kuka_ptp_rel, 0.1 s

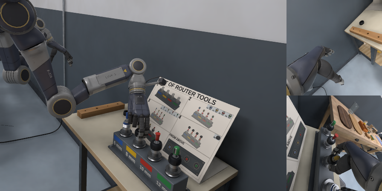R joints 5 27 7 82 -43 -113 90, 438 -386 132, 1 0 -100, -45 -90 0, 38, tips 15 20 124, 24 72 126, 6 73 126, -9 41 57, -21 41 52. L joints 19 15 24 120 25 -109 -41, 384 339 219, 0 0 -100, -98 19 0, 96, tips 15 12 123, 21 -106 124, 4 -106 125, -13 -107 122, -28 -104 102. Torso joints 680. Base. Camera -28 -929 529, 61 72 -34, 78 -61 11

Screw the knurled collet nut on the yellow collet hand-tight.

R: PTP_REL {A1 0.51, A2 -2.01, A3 -1.07, A4 2.75, A5 0.66, A6 2.31, A7 -4.50}
R: GRIP(43.2)
R: SET_thumb({thumb_x -0.1, thumb_y -1.5, thumb_z 0.0})
R: SET_index({index_x 0.1, index_y 1.9, index_z 0.0})
R: SET_middle({middle_x 0.0, middle_y 1.9, middle_z 0.1})
